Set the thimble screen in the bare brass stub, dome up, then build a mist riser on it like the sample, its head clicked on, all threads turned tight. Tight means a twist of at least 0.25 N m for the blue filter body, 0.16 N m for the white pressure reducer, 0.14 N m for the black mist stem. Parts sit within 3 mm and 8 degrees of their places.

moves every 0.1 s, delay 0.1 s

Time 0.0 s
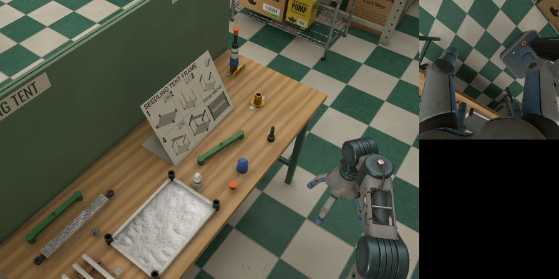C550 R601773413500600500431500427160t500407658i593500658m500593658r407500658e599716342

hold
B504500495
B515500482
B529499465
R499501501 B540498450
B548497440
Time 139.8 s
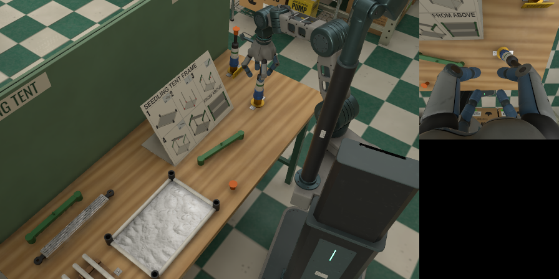C550 R550773557500600500598500520055t500463658i537500658m500537658r464500658e595686505

R483525440500482500500
R483525440500482500500
R484524441499482500500
R484524441499481500500
R483525441500481500500
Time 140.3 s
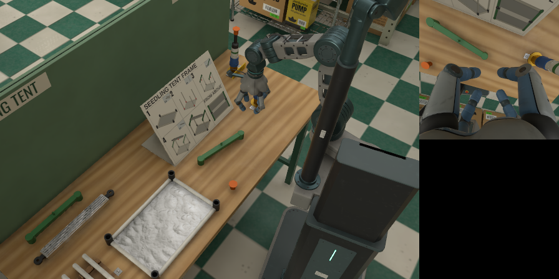C550 R542785528500600500587500548055t500463658i537500658m500537658r463500658e594684494

R483525440500482500500
R483525440499482500500
R484525441499482500500
R484525441500482500500
R483524441500482501500
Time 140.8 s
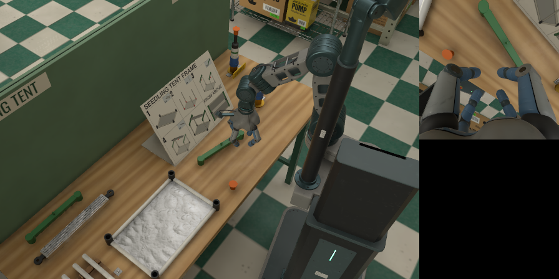C550 R532800493501600500563499577055t500463658i537500658m500537658r463500658e582685481

R484525442499482501500
R485527445499482500500
R487527454500482500500
R490526465500482501500
R495520480499485501500
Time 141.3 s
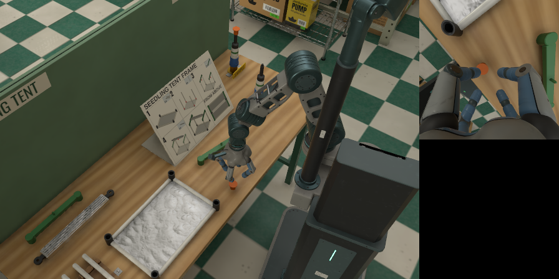C550 R525815467501600501534499594055t500463658i537500658m500537658r463500658e565690469

R498514491499489501500
R499507498500494501500
hold
hold
hold
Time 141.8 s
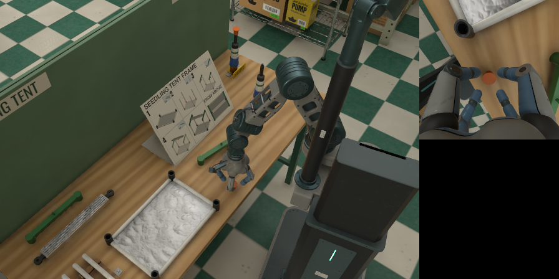C550 R524819464500600500524500597055t500463658i537500658m500537658r463500658e562692467

hold
R500506500
R501513499
R500517499
R500518500t500505500i495500500m500495500r505500500
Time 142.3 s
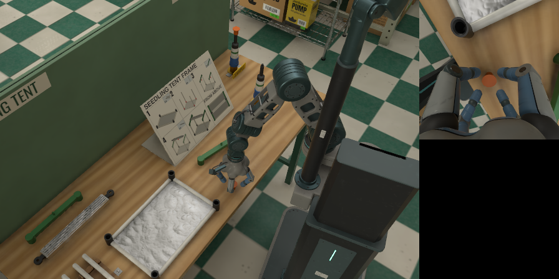C550 R524823464500600500524500597055t500463658i537500658m500537658r463500658e558695467

R500515500
R500510500t500506500i495500500m500495500r505500500
R501504500t500506500i495500500m500495500r505500500
Rt500505500i495500500m500495500r505500500
Rt500506500i495500500m500495500r505500500
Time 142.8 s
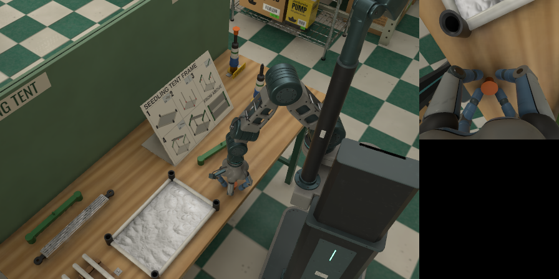C550 R524828464500600500524500597039t500472658i530500658m500530658r471500658e555698467

R500500500t500506500i495500500m500495500r505500500
Rt500506500i495500500m500495500r505500500
Rt500506500i495500500m500495500r505500500
Rt500506500i495500500m500495500r505500500
Rt500506500i495500500m500495500r505500500
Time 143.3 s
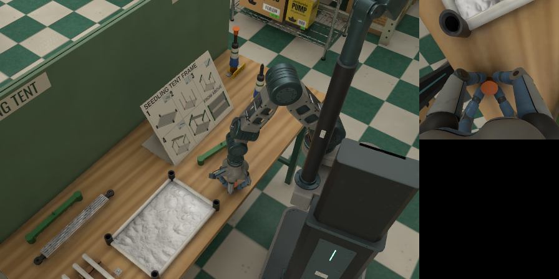C550 R524828464500600500524500597023t500481658i522500658m500523658r478500658e555698467

Rt500503500i495500500m500494500r505500500
Rt500500499i495500500m500499500r506500500
Rt500505497i494500497m500493496r506500497
Rt500514493i483500490m500481489r517500490
Rt500521489i472500482m500470482r527500482
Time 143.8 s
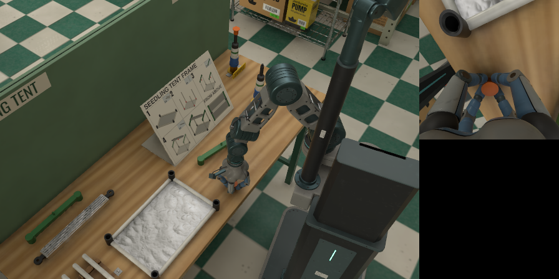C550 R524828464500600500524500597017t500484657i518500657m500520657r482500657e555698467

R500499500t500521488i470500480m500468480r530500480
R500493500i471500481
R500484501
R502472506
R504462513
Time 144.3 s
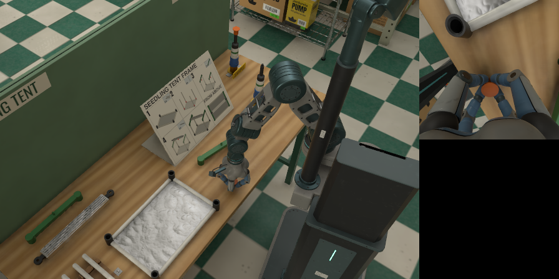C550 R524821465500600500524500597015t500485657i517500656m500519657r483500656e560693468

R508458528
R513459544
R516463555
R517468559
R517472560
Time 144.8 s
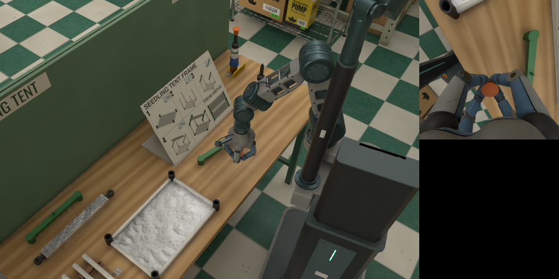C550 R531801488499600500524500597015t500485657i517500656m500519657r483500656e582685481

R517474562500500499500
R518475563
R518476562
R518476561
R517477562
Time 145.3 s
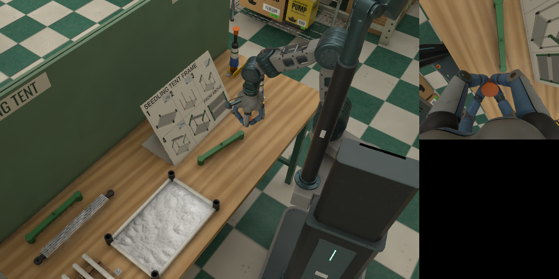C550 R540787521500600500524500597015t500485657i517500656m500519657r483500656e595684493

R517477562
R518477562
R518476561
R517477561
R517477561
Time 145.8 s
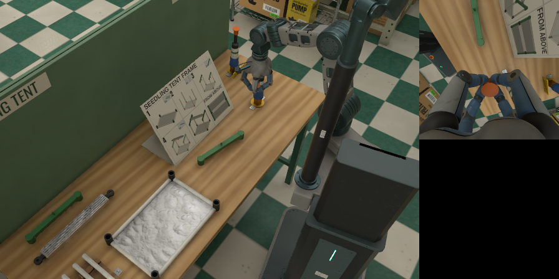C550 R549774554500600500524500597015t500485656i517500656m500519657r483500656e598686507

R517478560
R515482553
R512488544
R507497530
R505503517
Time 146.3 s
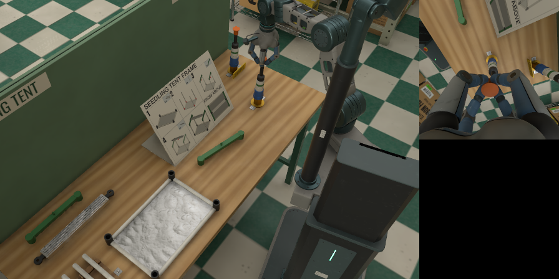C550 R556766580500600499524501597015t500485656i517500656m500519657r483500656e598692522

R502504507
hold
hold
hold
R499503498
R499507497
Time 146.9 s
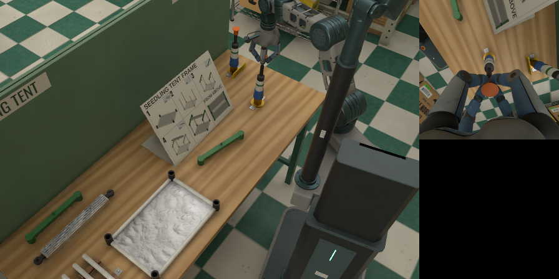C550 R557768582500600500524500597015t500485656i517500656m500519657r483500656e597693523

R499509498
R500508500
R500507500
R500507499
R500509499
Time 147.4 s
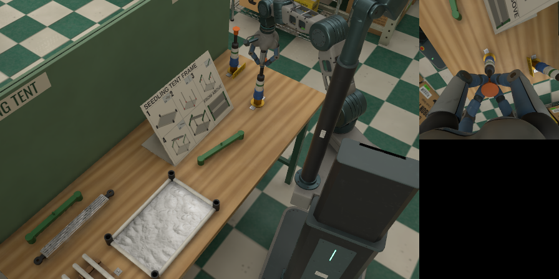C550 R557771581500600500524500597015t500485656i517500656m500519657r483500656e597693523

R500510500
R500510500
R500510500
R500508500
hold
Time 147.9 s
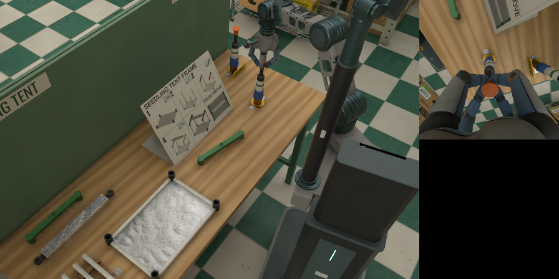C550 R557773581500600501524499597015t500485656i517500656m500519657r483500656e597693523

hold
R500503500t500519489
R500500499
R500499500
R500497500
hold
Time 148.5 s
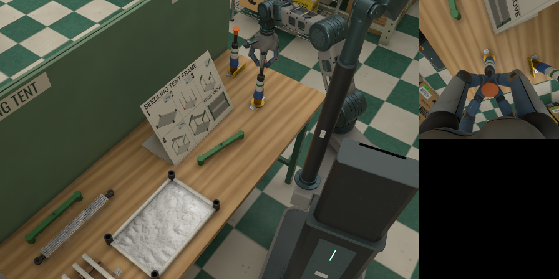C550 R557773581500600500524500597015t500485656i517500656m500519657r483500656e597693523

hold
hold
R500499499t500510495i485500492m500483491r515500492
R500500499t500500499i499500500m500499500r501500500
Rt500498500i502500500m500502500r498500500
R500498500t500496500i504500500m500504500r496500500
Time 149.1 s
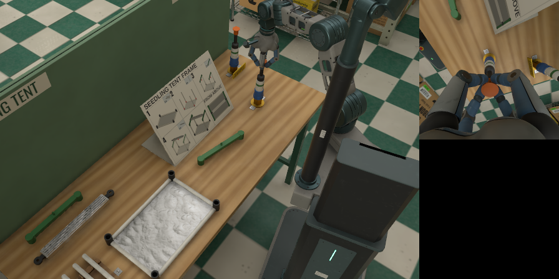C550 R557773581500600500524500597018t500484657i518500657m500520657r482500657e597693523

R500492500t500488500i510500499m500510499r490500499
R501484499t500475500i523500500m500522499r477500500
R504474495t500481500i519500500r475500499
R508467488t500489500i511500500m500511500r487500500
R517468473i503500500m500501500r498500500
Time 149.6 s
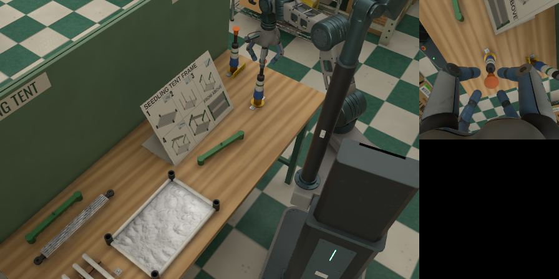C550 R558762579500600500524500597062t500461657i539500657m500542657r457500657e599690520

R525473460t500500501
R527479457
R524485462
R517492474
R511496484
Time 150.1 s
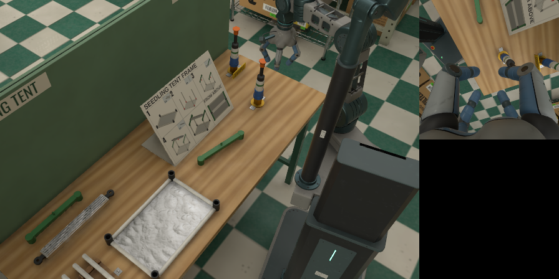C550 R570752560500600501524499597060t500461658i540500657m500539657r460500657e613683502

R505498492
hold
hold
hold
hold
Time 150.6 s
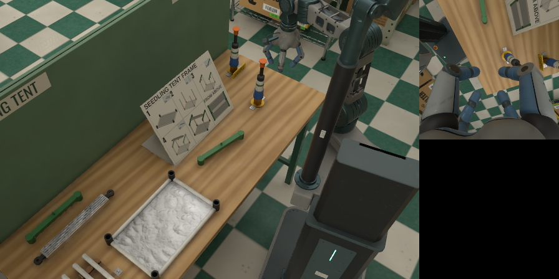C550 R571752558500600500524500597060t500461658i540500657m500539657r460500657e614683500

hold
hold
hold
hold
hold
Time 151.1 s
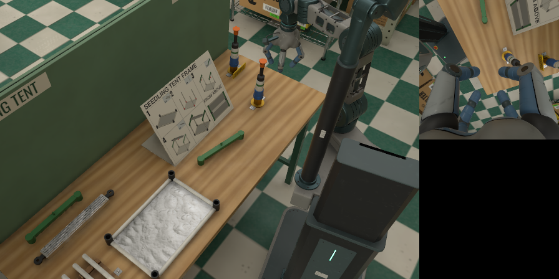C550 R571752558500600500524500597060t500461658i540500657m500539657r460500657e614683500

hold
hold
hold
hold
hold
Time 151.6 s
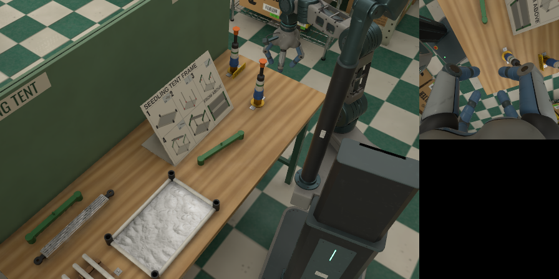C550 R571752558500600500524500597060t500461658i540500657m500539657r460500657e614683500

done
